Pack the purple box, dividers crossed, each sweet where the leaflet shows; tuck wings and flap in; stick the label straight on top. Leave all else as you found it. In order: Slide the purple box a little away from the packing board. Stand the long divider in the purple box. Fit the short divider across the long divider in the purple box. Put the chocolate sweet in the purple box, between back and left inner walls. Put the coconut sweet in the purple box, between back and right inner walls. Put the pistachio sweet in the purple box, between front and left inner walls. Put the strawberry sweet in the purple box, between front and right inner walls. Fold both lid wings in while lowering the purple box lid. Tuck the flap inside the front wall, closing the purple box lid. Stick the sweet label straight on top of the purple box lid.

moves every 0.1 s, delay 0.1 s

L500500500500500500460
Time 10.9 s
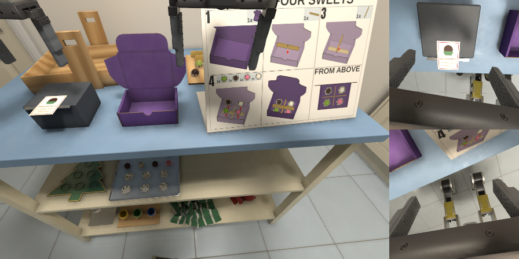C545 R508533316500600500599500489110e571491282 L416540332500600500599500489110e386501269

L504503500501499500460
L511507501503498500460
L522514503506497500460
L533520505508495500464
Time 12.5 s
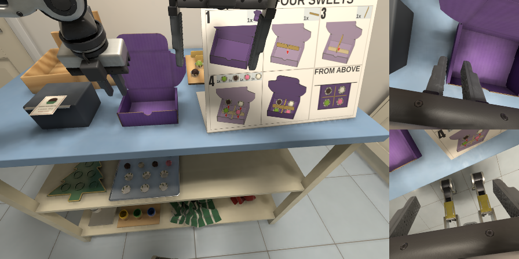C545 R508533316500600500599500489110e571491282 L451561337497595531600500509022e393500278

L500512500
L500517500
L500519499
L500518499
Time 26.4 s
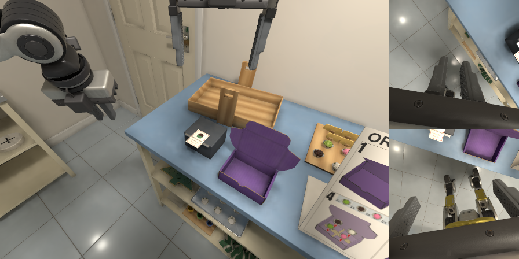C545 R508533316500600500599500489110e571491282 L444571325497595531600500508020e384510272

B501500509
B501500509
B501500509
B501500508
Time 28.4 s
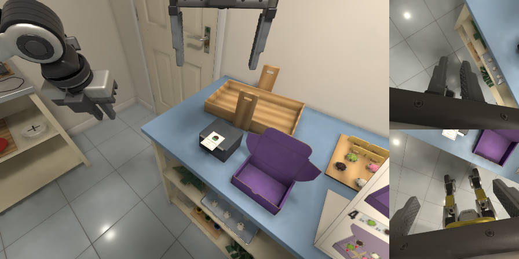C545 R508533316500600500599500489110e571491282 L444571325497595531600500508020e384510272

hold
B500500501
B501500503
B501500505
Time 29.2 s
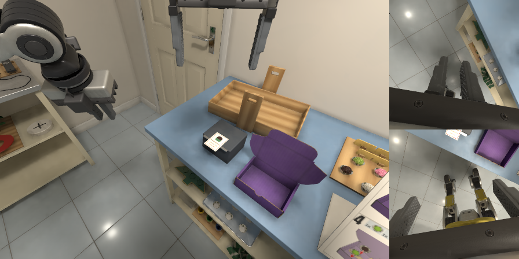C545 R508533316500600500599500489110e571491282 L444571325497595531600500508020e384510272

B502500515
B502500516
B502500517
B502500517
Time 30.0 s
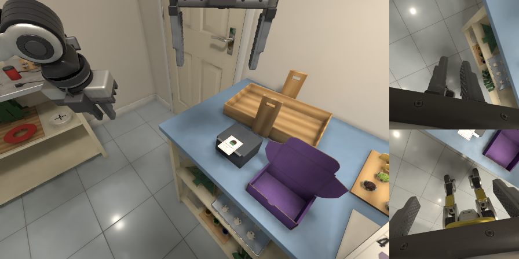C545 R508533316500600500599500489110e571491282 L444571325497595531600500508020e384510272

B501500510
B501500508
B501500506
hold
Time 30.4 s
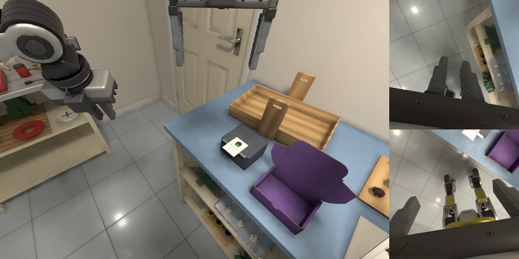C545 R508533316500600500599500489110e571491282 L444571325497595531600500508020e384510272

B500500504
B501500510
B503500522
R499500500 B504500534
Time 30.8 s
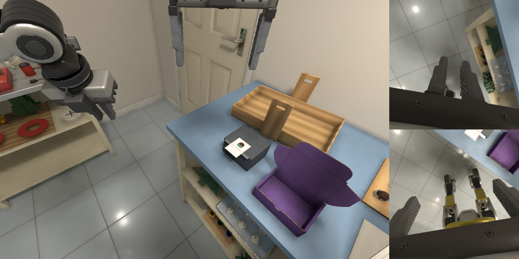C545 R508533316500600500599500489110e571491282 L444571325497595531600500508020e384510273

R498500501 L499501500 B505501544
B506501553
L499500500 B507500562
L499500500500499500500 B508500569
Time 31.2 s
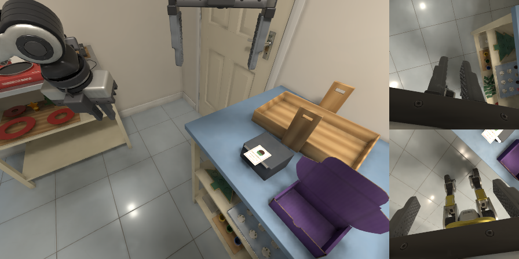C545 R508533316500600500599500489110e572491280 L444571325497595531600500508020e385510274

B509500574
B509501577
R499500500 L499500500 B509501579
B509501579
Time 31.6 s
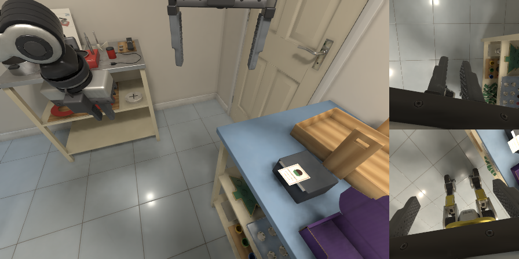C546 R508533316500600500599500489110e572491279 L444571325497595531600500509020e385510274

B508501578
B508501574
B508500569
B507500562
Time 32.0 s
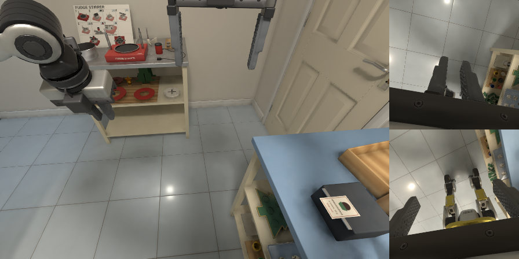C545 R508533316500600500599500489110e572491280 L444571325497595531600500509020e385510274

B506500554
L501500500 B505500544
B504500534
R501500500 B503500523
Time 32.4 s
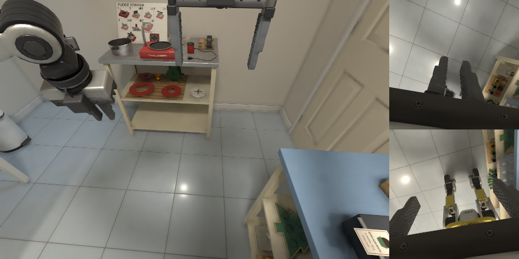C545 R508533316500600500599500489110e571491281 L444571325497595531600500509020e385510273

B501500511
R502500499 L501500500500501500500 B494500503
B481500500
L501499499500500500500 B466500500
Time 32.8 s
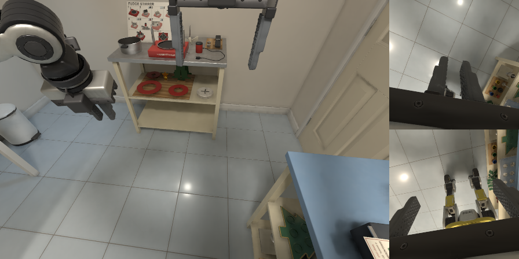C546 R508533315500600500599500489110e570491282 L444571325498595531600500508020e384510272

B453500500
B447500500
B448500500
R500500501 B455500501
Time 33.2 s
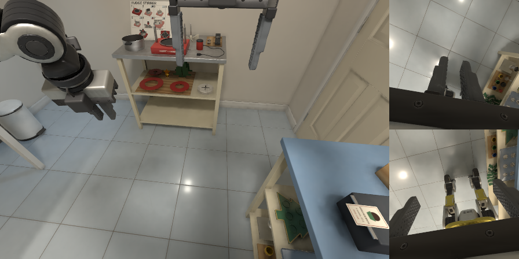C545 R508533315500600500599500489110e571491285 L444571326497595531600500509020e384510275

B468500501
B485500500
B498500498
B503500495
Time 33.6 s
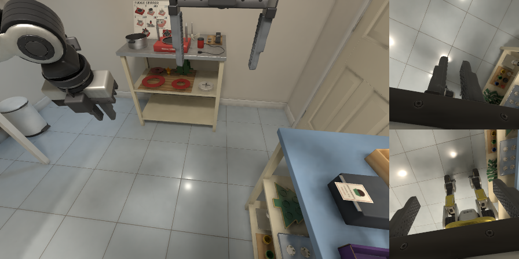C545 R508533316500600500599500489110e571491283 L444571326498595531600500509020e384510273

hold
B500500498
B499500498
B499500496
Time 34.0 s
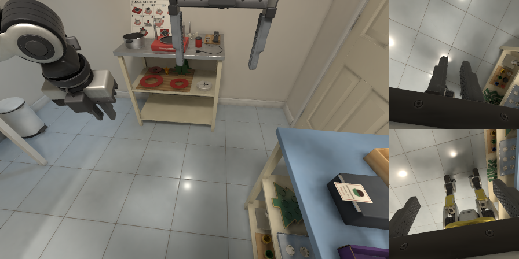C545 R508533316500600500599500489110e571491282 L444571326497595531600500509020e384510272

L500500500 B500500495
B500500494
B500500492
B499500490
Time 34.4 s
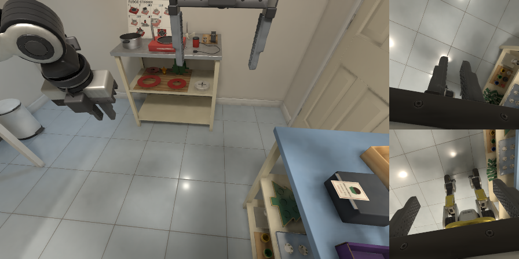C545 R508533316500600500599500489110e570491282 L444571325497595531600500509020e384510272

B500500488
B500500487
B500500486
B500500485
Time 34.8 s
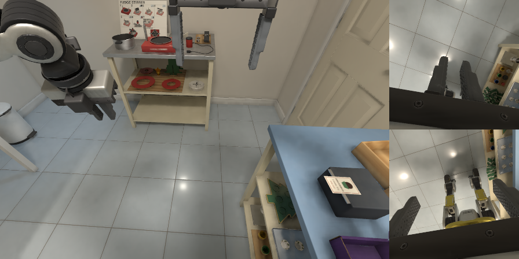C545 R508533316500600500599500489110e570491282 L444571325497595531600500509020e384510271

B500500484
B500500484
B500500483
B500500483
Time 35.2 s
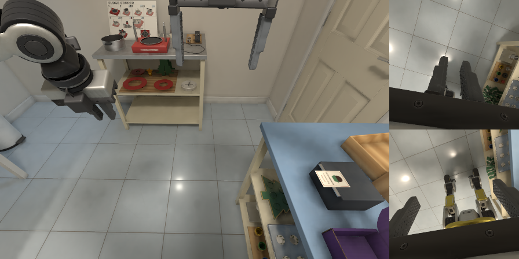C545 R508533316500600500599500489110e570491283 L444571325497595531600500509020e384510271

B500500482
B500500482
B500500482
B500500483
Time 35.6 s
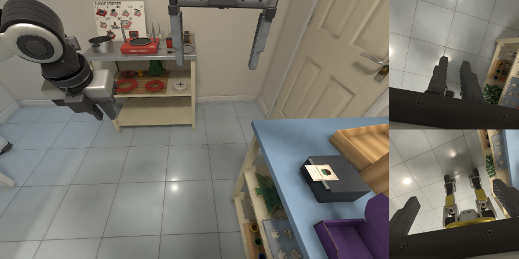C545 R508533316500600500599500489110e570491283 L444571325497595531600500509020e384510271

B500500483
B500500484
B500500484
B500500485
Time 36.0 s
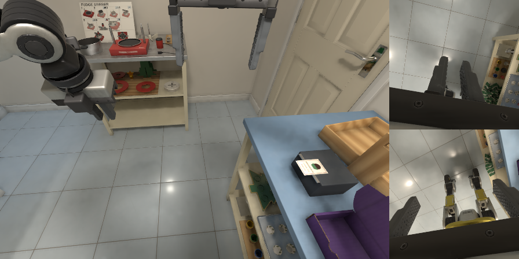C545 R508533316500600500599500489110e570491283 L444571325497595531600500509020e384510271

B500500486
B500500488
B500500489
B500500490
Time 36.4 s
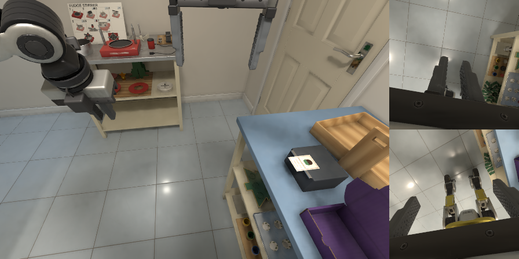C545 R508533316500600500599500489110e570491282 L444571325497595531600500509020e384510271

B500500492
B500500494
B500500495
hold
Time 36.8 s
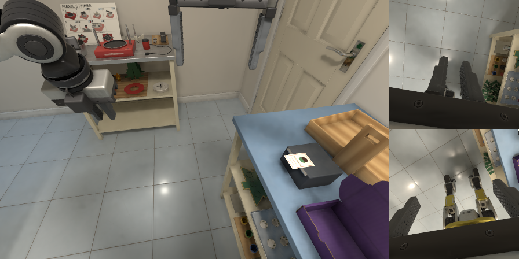C545 R508533316500600500599500489110e570491282 L444571325497595531600500509020e384510272

B500500499
hold
B500500499
B500500498
B500500498
B500500497
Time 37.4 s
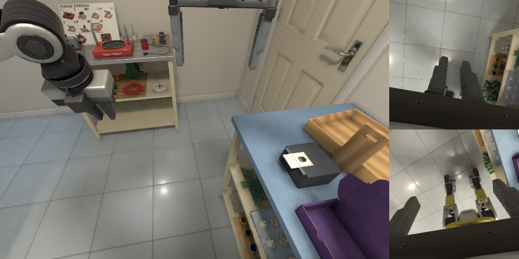C545 R508533316500600500599500489110e571491282 L444571325497595531600500509020e384510272

B500500497
B500500496
B500500496
B500500495
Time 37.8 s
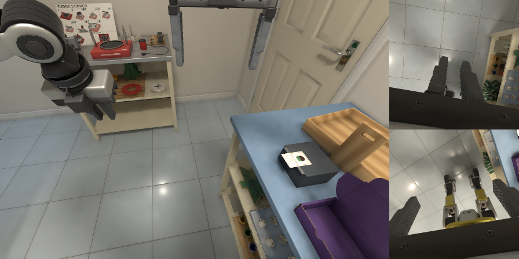C545 R508533316500600500599500489110e571491282 L444571325497595531600500509020e384510272

B500500495
B500500494
B500500494
B500500493
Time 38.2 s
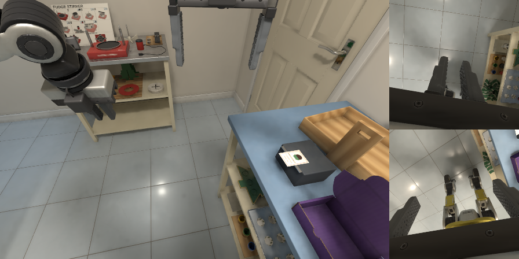C545 R508533316500600500599500489110e571491282 L444571325497595531600500509020e384510272

B500500493
B500500492
B500500492
B500500492
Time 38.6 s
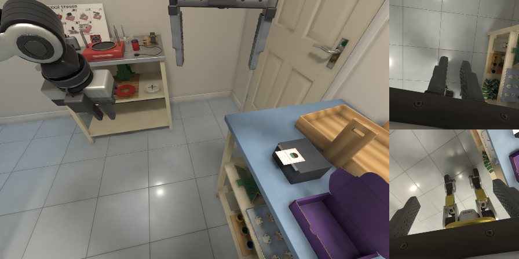C545 R508533316500600500599500489110e571491282 L444571325497595531600500509020e384510272

B500500492
B500500492
B500500491
B500500491
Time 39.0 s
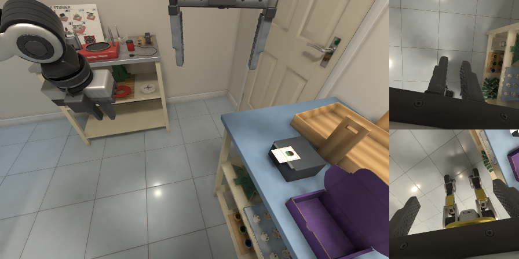C545 R508533316500600500599500489110e571491282 L444571325497595531600500509020e384510272

B500500491
B500500491
B500500491
B500500491
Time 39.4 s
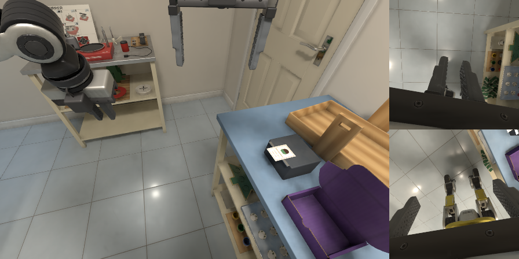C545 R508533316500600500599500489110e571491282 L444571325497595531600500509020e384510272

B500500491
B500500491
B500500491
B500500491
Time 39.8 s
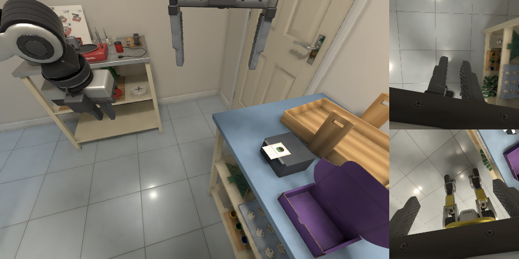C545 R508533316500600500599500489110e571491282 L444571325497595531600500509020e384510272

B500500492
B500500492
B500500492
B500500493
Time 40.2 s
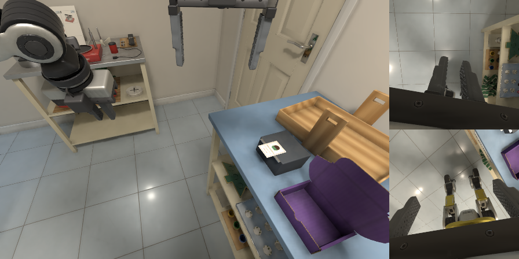C545 R508533316500600500599500489110e571491282 L444571325497595531600500509020e384510272

B500500493
B500500494
B500500494
B500500494
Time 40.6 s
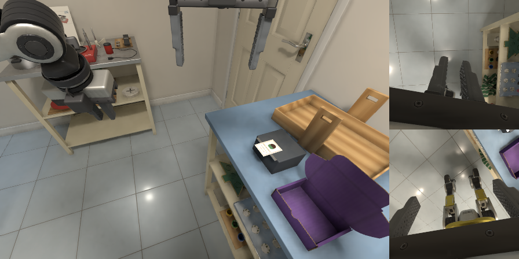C545 R508533316500600500599500489110e571491282 L444571325497595531600500509020e384510272

B500500495
B500500496
B500500496
B500500496
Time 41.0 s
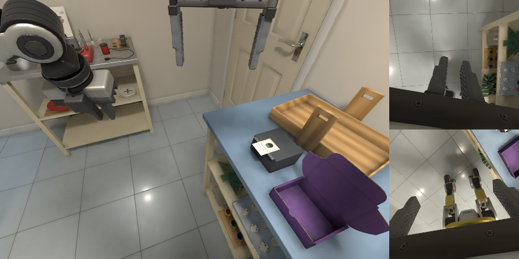C545 R508533316500600500599500489110e571491282 L444571325497595531600500509020e384510272

B500500497
B500500498
B500500498
hold
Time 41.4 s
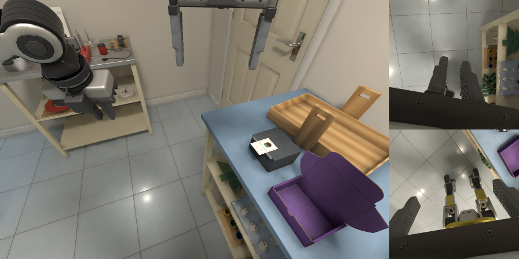C545 R508533316500600500599500489110e571491282 L444571325497595531600500509020e384510272

hold
B500500493
B500500481
B500500473
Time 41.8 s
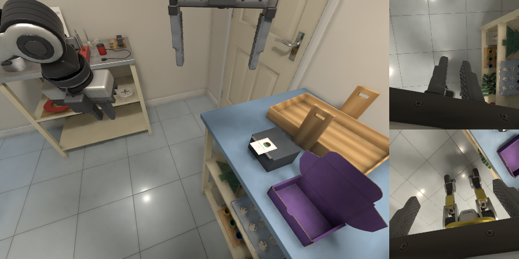C545 R508533316500600500599500489110e571491282 L444571325497595531600500509020e384510272

B500500479
hold
hold
hold
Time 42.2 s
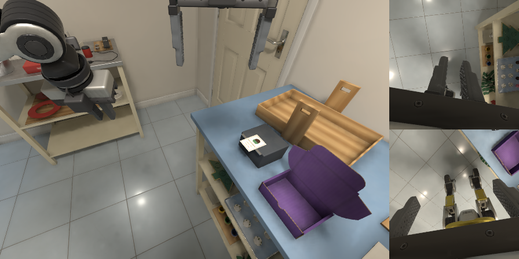C545 R508533316500600500599500489110e570491282 L444571325497595531600500509020e384510272

hold
hold
R509504498500504500460
R519509496500508500460
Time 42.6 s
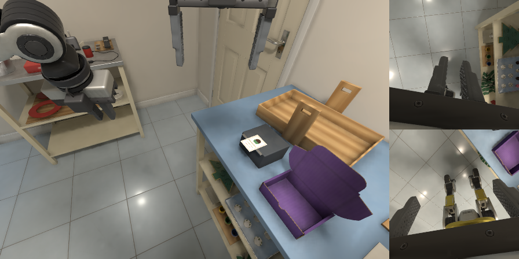C545 R508533316500600500599500489110e570491282 L444571325497595531600500509020e384510272

R534515494501513500460
R546519493501518500460
R553522491501521500460e549509479
R555524490501522500479e549510474
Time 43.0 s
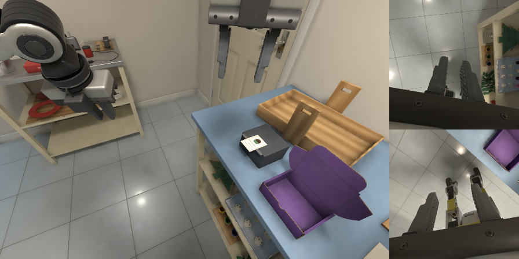C545 R521539313500600501596500471035e584494278 L444571325498595531600500509020e384510272

R556524490501523500500e548513471
R557524490501524500500e545516469
R557524490501524500500e541519467
R556524490501524500500e537521465
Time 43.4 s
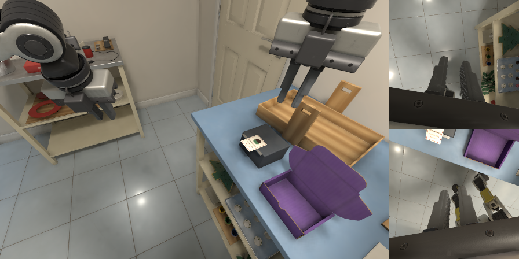C545 R545550309500600503580502441014e605499266 L444571325498595531600500509020e384510272

R556524490501524500500e534523463
R556524490501525500500e530524462
R557524490501525500500
R557524490501525500500
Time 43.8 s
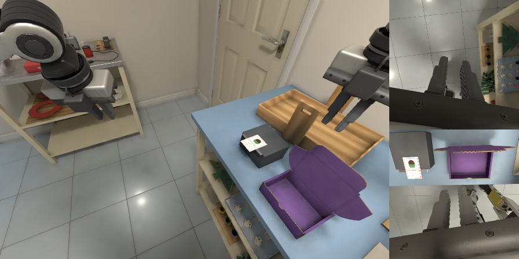C545 R570560305501600505554504416014e619509251 L444571325498595531600500509020e384510272

R556525490501525499500
R556525490501525499500
R557524490501525500500
R557524489501525500500
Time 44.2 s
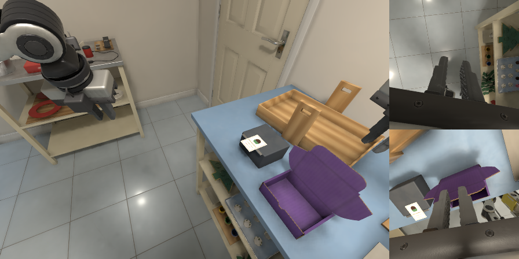C545 R594571300502600506519505402014e627521234 L444571325498595531600500509020e384510272

R557524489501525499500
R557524490501525499500
R556524491502525500500
R556524490502524500500
